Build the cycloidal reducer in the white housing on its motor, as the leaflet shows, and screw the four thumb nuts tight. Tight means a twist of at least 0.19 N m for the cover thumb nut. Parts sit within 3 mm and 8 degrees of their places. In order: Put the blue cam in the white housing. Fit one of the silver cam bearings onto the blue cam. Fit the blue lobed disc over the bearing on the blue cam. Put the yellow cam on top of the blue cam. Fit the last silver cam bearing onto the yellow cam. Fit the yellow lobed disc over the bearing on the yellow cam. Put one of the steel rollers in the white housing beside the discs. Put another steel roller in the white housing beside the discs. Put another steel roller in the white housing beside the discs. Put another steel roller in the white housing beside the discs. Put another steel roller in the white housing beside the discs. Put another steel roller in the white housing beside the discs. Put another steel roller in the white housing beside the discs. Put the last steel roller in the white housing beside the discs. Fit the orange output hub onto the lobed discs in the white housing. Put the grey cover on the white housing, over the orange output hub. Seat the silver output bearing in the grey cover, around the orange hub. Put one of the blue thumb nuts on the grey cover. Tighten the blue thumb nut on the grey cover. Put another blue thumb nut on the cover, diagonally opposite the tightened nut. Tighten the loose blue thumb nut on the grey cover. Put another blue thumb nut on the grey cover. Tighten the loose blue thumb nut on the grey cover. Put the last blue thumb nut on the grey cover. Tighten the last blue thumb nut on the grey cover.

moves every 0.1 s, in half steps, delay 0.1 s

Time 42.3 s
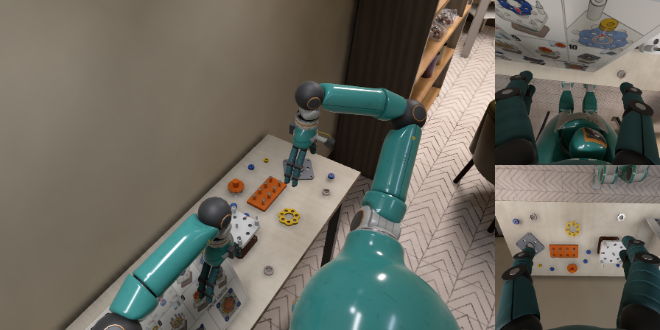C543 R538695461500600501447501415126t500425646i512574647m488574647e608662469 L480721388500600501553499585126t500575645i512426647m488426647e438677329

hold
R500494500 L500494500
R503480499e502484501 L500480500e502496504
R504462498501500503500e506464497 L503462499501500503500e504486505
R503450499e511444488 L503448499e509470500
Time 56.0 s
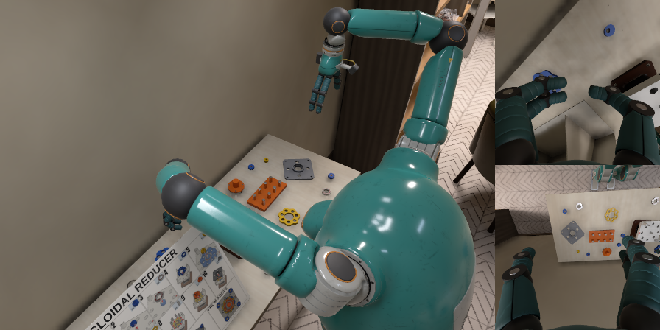C543 R560670511500600501441501419126t500425646i512574647m488574647e634622500 L450742447500600501598500521028t500524630i512478631m488478631e467643386

L500476500e506482499
L500492500500498500500
L500500500
hold
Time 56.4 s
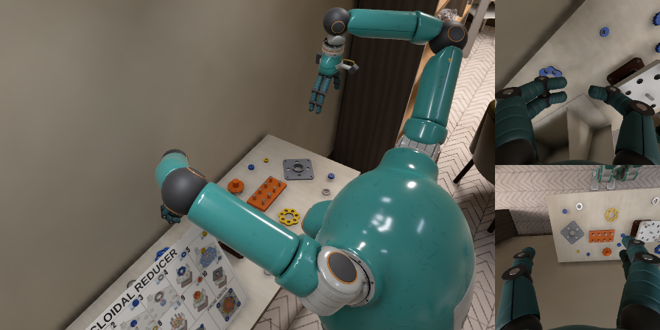C543 R560671511500600501441501419126t500425646i512574647m488574647e634622500 L450737447501600500598499521028t500524630i512478631m488478631e468641386

hold
hold
L502474503
L504454511
L516476532
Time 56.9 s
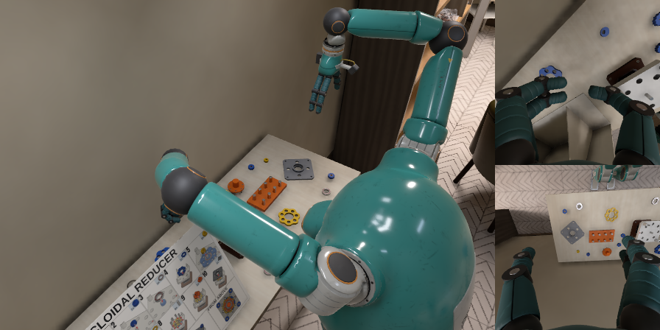C543 R560671511500600501441501419126t500425646i512574647m488574647e634622500 L450733448500600501598499521028t500524630i512478631m488478631e469639385

L526516550
L521532545
L512530530
L508516514
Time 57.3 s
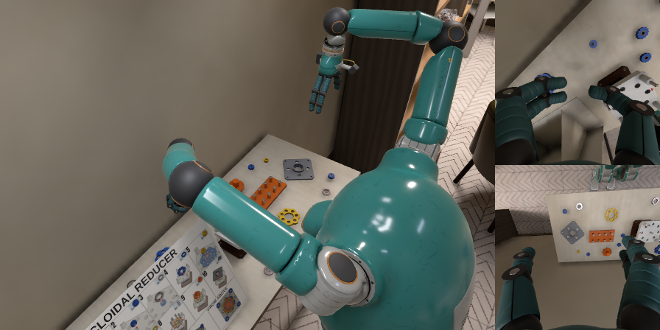C543 R560671511500600501441501419126t500425646i512574647m488574647e634622500 L454736457501600500598499522028t500524630i512478631m488478631e471644394

hold
L500500500
hold
hold
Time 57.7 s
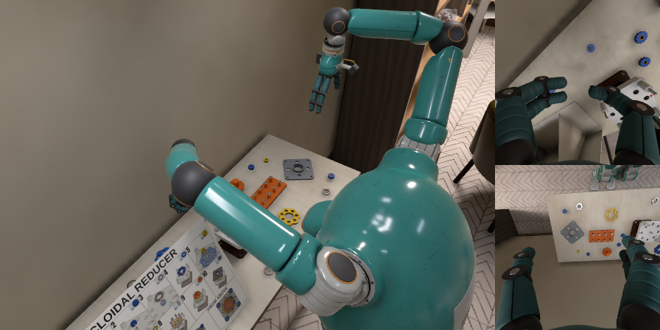C543 R560670511500600501441501419126t500425646i512574647m488574647e634622500 L454737458501600500598499522028t500524630i512478631m488478631e471644394

hold
hold
L502478503
L505464509
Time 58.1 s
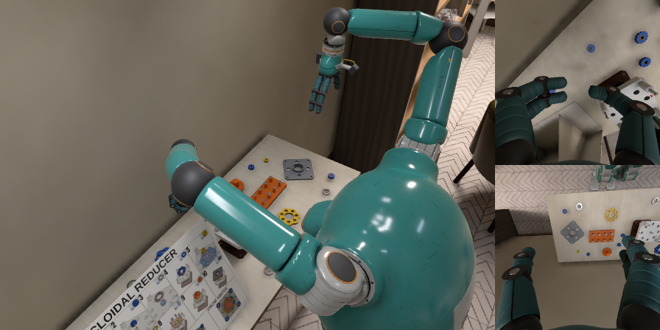C543 R560671511500600501441501419126t500425646i512574647m488574647e634622500 L454736458501600500598499522028t500524630i512478631m488478631e471644394

L513494527
L521542541e516536544
L526570545499500498500e518554552
L521574541501500497500e517560546
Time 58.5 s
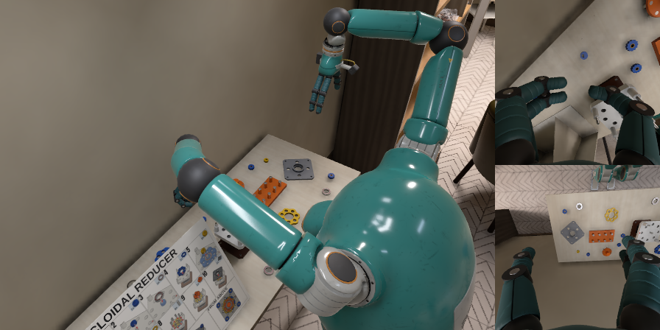C543 R560671511500600501441501419126t500425646i512574647m488574647e634622500 L458741465501600500598499522028t500524630i512478631m488478631e474649401

L518572531
L513564523
L507550512
L503536505
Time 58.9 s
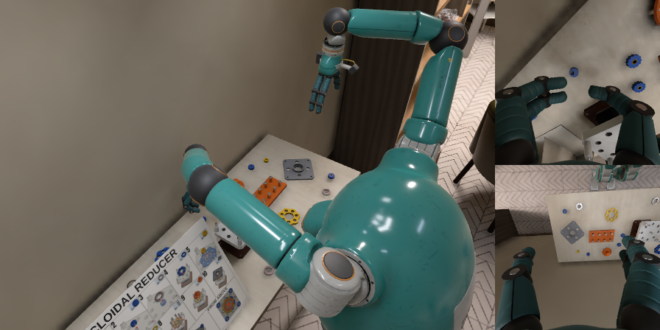C543 R560671511500600501441501419126t500425646i512574647m488574647e634622500 L461755470502600500598498522028t500524630i512478631m488478631e477661408

L501518502
L499506498
hold
L500500500
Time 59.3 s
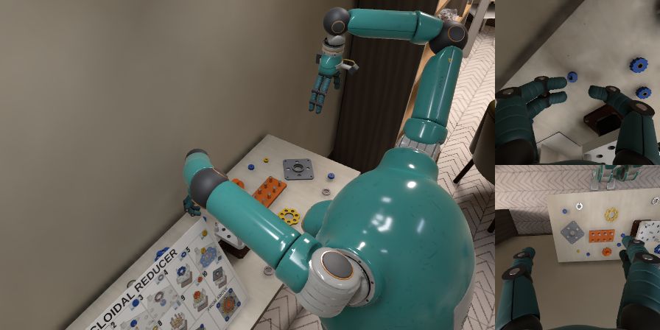C543 R560670511500600501441501419126t500425646i512574647m488574647e634622500 L461758470502600500598498522028t500524630i512478631m488478631e477663408

hold
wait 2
L496516498
L494532497501502502500
L494542497499502503500
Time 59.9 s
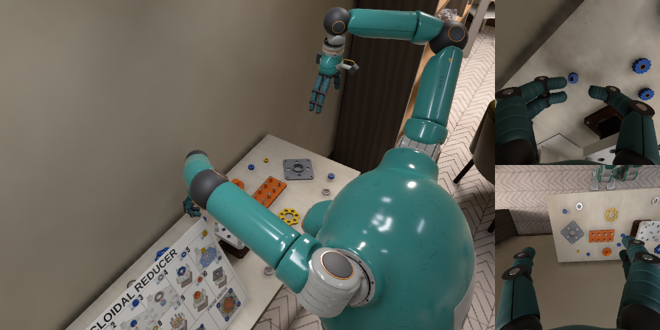C543 R560670511500600501441501419126t500425646i512574647m488574647e634622500 L461760470502600500598498522028t500524630i512478631m488478631e477664408

L496540498499500503500
L499534498
L500526500
L500514500
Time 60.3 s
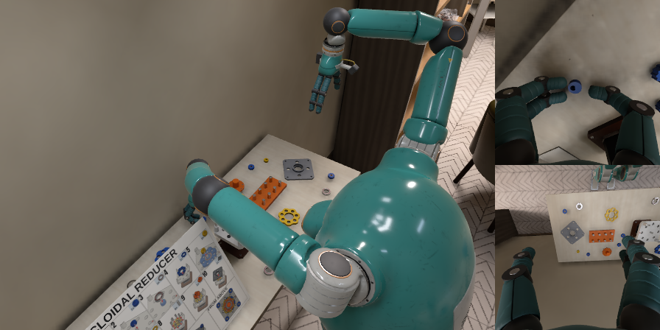C543 R560670511500600501441501419126t500425646i512574647m488574647e634622500 L460768470500600500598500522028t500524630i512478631m488478631e478671409

hold
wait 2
Lt500497500i500505500m500504500
Lt500496500m500505500
Li500505500m500505500
